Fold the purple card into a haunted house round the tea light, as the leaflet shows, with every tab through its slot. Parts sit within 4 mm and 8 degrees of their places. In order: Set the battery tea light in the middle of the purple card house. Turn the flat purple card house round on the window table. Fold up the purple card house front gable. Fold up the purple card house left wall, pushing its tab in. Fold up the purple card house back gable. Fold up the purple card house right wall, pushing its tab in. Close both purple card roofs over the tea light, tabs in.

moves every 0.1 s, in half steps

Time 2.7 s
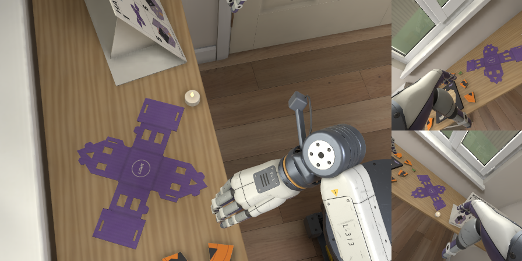C565 R532696413500600500402500480096t515488623i521606624m504606625r487607622l472604602e588693480 L522717319500600500598500520096t515512623i521394624m504394625r487393622l472396602e576698251

hold
Lt507496501i500497499m500499500
Lt537474501i501491496m500491499r500496499
Lt558443487i503475486m500478495r499487495l497496497
Lt550418467i505470479m500461483r497472485l494491493
Lt510412453i505472478m500465479r496470480l490484486
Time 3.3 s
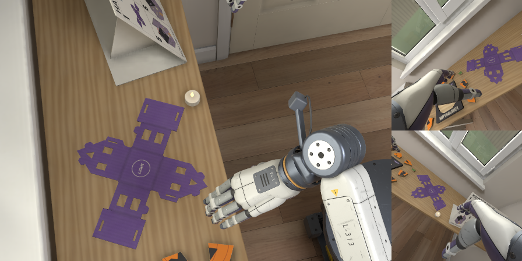C565 R532696413500600500402500480096t515488623i521606624m504606625r487607622l472604602e588693480 L522717319500600500598500520073t575460612i524373613m504370620r486378616l470394601e576698251

Lt485439464i503484485r496479484l491484485
Li501495495m500491491l494492492
Lt489491496i498503503m500498499r499498498
Lt495506506i493527521m500520515r500511509l499501501
Lt492521512i491559528m500575520r503554520l502523512
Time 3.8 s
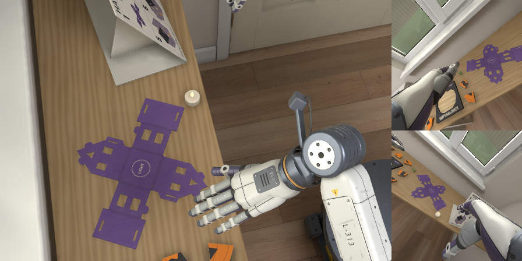C565 R532696413500600500402500480096t515488623i521606624m504606625r487607622l472604602e588693480 L523717319500600500598500520026t559400578i524366607m504352608r483360603l461383592e576698251

Lt482535511i493579519m502602485r506592496l510562506
Lt470544500i497562506m502580455r507585457l515575477
Lt473536493m503534454r505545448l512551457
Lt481523493i500510498l508518466
Lm500501494
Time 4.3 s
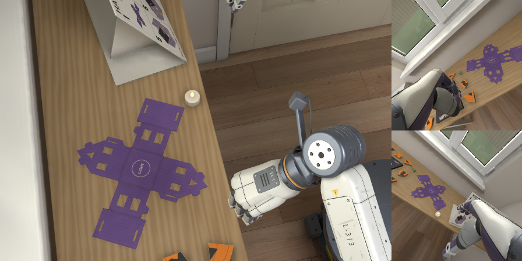C565 R532696413500600500402500480096t515488623i521606624m504606625r487607622l472604602e588693480 L523717319500600500598500520000t525452583i517446626m506456576r490460569l477462565e576698251

Lt496503498i500502499r500500497l501500495
Lt498502499i501505498m500500499l500499496
R500502494496500498500
R503506486490502496500 Li500502500
R505512478482504491500 Li500501500
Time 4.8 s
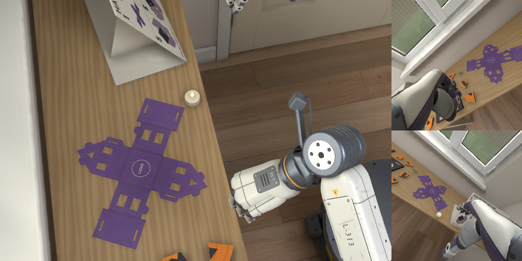C565 R532697412501600497402501480096t515488623i521606624m504606625r487607622l472604602e588693480 L523717319500600500598500520000t521456581i517451625m506456574r490460566l478461560e576698251

R509516470477506487500
R512516460471506481500
R514516453463510476500e504504502
R516516445457514470500e508500504 Li500501500
R521514439450518464500
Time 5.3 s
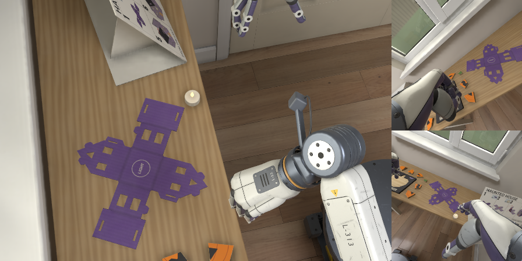C565 R536701400517594470402514486096t515488623i521606624m504606625r487607622l472604602e589694481 L522717319500600500598500520000t521456581i517452625m506456574r490460566l478461560e576698251

R523508435446522456500 Li500501500
R525504433440528447500
R521494433439532439500
R517486437437536429500e512504507 Li500499500
R511478440433542419500e516500507
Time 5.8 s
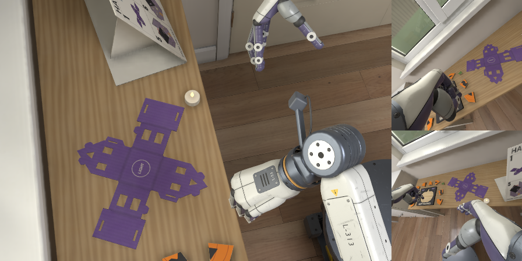C565 R543699382539551424416553492096t515488623i521606624m504606625r487607622l472604602e591696481 L523717319500600500598500520000t521456581i517453624m506456574r490460566l478461560e576698251

R504464444432542413500 Li500499500
R500446444428540407500
R490434450424538399500 Li500498501
R474434463425538389500 Li500498501
R453442482425540381500
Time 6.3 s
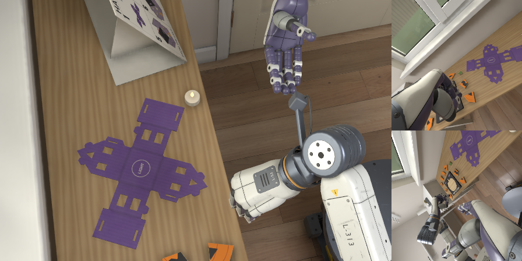C565 R540683368515468406475590465096t515488623i521606624m504606625r487607622l472604602e592698482 L523717319500600500598500520000t521456580i518453624m506456574r490460566l478461560e576698251

R432454501427540375500
R407462518425542379500
R391474531427542387500
R382496545427544389500
R386524555429544389500
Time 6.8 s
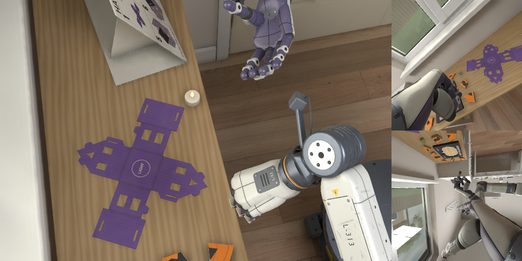C565 R514674374434445449530543415096t515488623i521606624m504606625r487607622l472604602e592703481 L522717319500600500598500520000t521456580i518452624m506456574r490460566l478461560e576698251

R395554562431544387500
R409580562433542389500
R427604559435542389500
R450620552441540393500
R472630545442542397500
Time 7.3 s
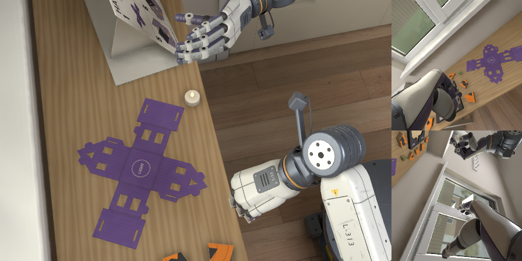C565 R492697391402517495500469405096t515488623i521606624m504606625r487607622l472604602e590709479 L522717319500600500598500520000t521456580i518452624m506456574r490460566l478461560e576698251

R494634538448542402500
R513630531454540406500
R521620531462540414500
R525604531469540425500
R529590529477540433500
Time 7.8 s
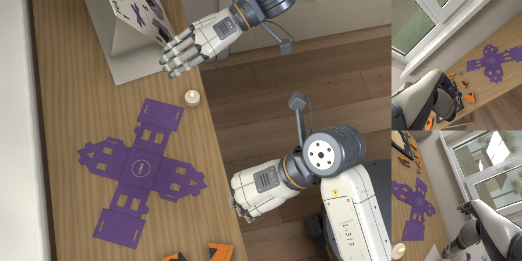C565 R495731400442582505439461431096t515488623i521606624m504606625r487607622l472604602e590713477 L523717319500600500598500520000t521456580i518452624m506456574r490460566l478461560e576698251

R535578526481536439500
R537568520484532447500e496518494
R537558518488530453500
R534546511490526460500
R528536509493520466500
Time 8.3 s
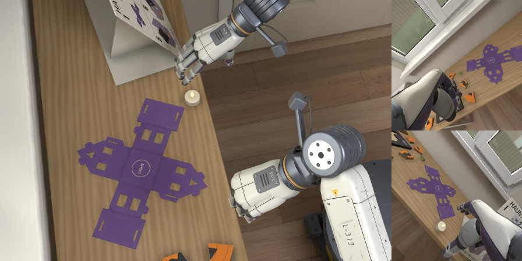C565 R506748405485599502411488457096t515488623i521606624m504606625r487607622l472604602e589717476 L522717319500600500598500520000t521456580i518452624m506456574r490460566l478461560e576698251

R524528507495516474500
R518518505497512482500
R512510503498506490500
R506504502500502496500
hold
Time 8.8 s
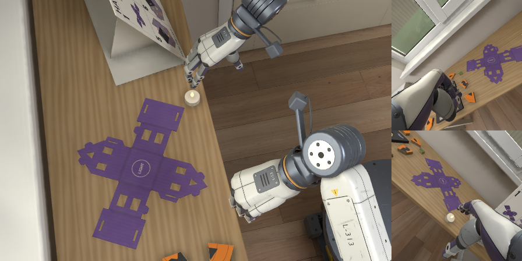C565 R511753406500600500406500465096t515488623i521606624m504606625r487607622l472604602e588717476 L523717319500600500598500520000t521456580i518452624m506456574r490460566l478461560e576698251

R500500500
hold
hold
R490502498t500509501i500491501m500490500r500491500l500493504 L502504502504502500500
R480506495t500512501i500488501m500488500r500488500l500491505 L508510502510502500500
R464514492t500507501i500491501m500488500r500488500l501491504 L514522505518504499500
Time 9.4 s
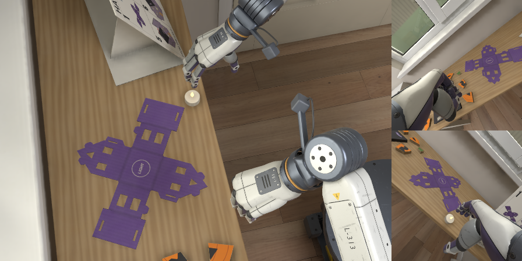C565 R508753405500600500406500465083t515498624i521595625m504596625r488597622l472597606e587719474 L524719320500600504598499519000t521456580i518452624m506456574r490460566l478461560e577699250

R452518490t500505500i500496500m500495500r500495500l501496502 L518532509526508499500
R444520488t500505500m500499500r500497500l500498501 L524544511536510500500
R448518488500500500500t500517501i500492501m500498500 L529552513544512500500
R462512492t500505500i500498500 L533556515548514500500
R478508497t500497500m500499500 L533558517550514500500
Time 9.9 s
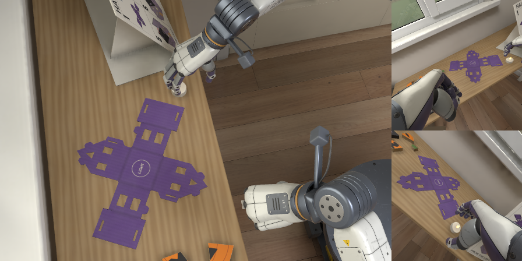C565 R497758403500600500406500465067t515508625i521589626m504592625r488593622l472594608e580725467 L530730325502593537600494508000t521456580i518452624m506456574r490460566l478461560e587715241

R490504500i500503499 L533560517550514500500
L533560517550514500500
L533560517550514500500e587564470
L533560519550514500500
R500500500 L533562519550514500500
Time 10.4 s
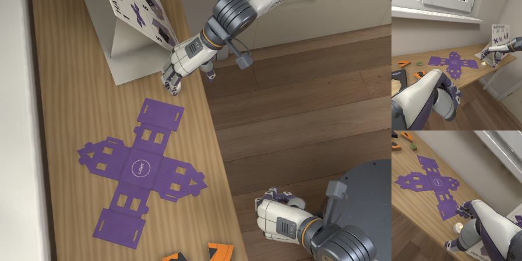C565 R496758403500600500406500465075t515502625i521592625m504592625r488593622l472594608e579725466 L539744331509569572600494493000t521456580i518452624m506456574r490460566l478461560e608733233

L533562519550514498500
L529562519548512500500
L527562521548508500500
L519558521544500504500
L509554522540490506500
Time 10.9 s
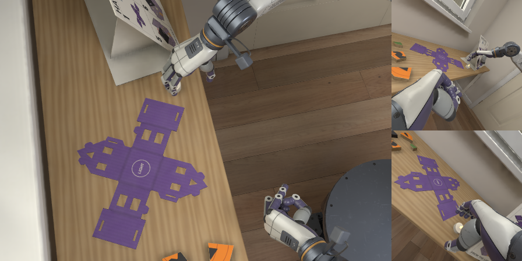C565 R496758403500600500406500465075t515502625i521592625m504592625r488593622l472594608e579725466 L545758337514536592599500485000t521456580i518452624m506456574r490460566l478461560e624745234

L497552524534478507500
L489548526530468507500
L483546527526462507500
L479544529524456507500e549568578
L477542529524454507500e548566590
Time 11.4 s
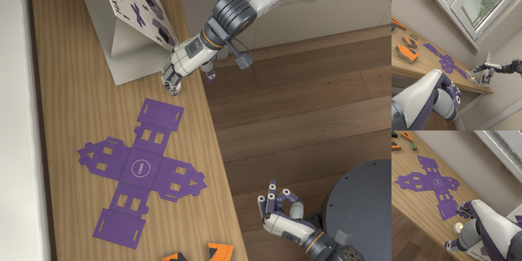C565 R496758403500600500406500465075t515502625i521592625m504592625r488593622l472594608e579725466 L540769344483512598598507516000t521456580i518452625m506456574r490460566l478461560e636761248

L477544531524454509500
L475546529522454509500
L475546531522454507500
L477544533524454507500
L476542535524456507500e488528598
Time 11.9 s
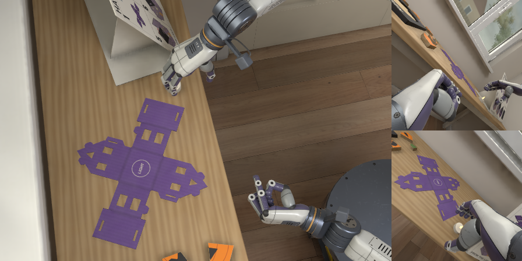C565 R496758403500600500406500465075t515502625i521592625m504592625r488593622l472594608e579725466 L533779351447491584584506554000t521456580i518452625m506456574r490460566l478461560e640772270

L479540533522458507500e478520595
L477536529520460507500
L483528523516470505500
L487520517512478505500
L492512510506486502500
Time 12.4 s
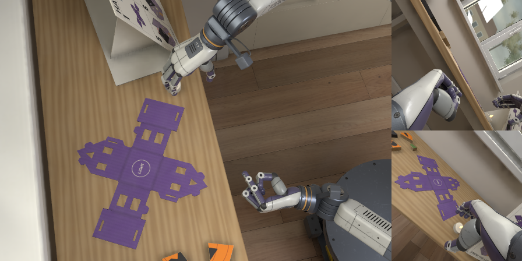C565 R496758403500600500406500465075t515502625i521592625m504592625r488593622l472594608e579725466 L528786356427477565566500575000t521456580i518452625m506456574r490460566l478461560e635774291

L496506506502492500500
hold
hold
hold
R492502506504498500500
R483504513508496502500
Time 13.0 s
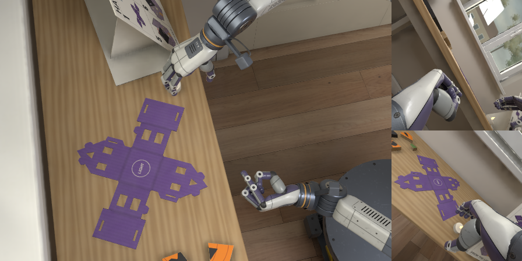C565 R495758403500600501406500465075t515502625i521592625m504592625r488592622l472594608e579725466 L527786356426478563565500576000t521456580i518452625m506456574r490460566l478461560e635774294

R469508525516490507500
R459510532522488511500
R457510532522488511500
R463510526520490507500
R477504517512492505500
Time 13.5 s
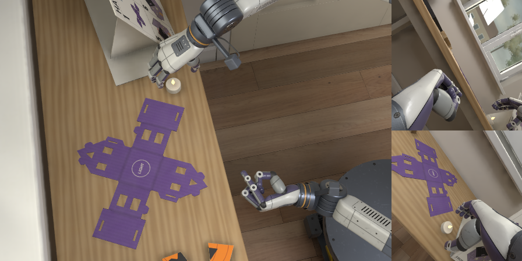C565 R486760411493598516410500457075t515502625i521592625m504592625r488592622l472594608e576725463 L527786356426478563565500576000t521456580i518452625m506456574r490460566l478461560e635774294

R490502508506496502500
hold
hold
hold
R500512500t500503500i500495500m500495500r500495500l500496502
R500524500
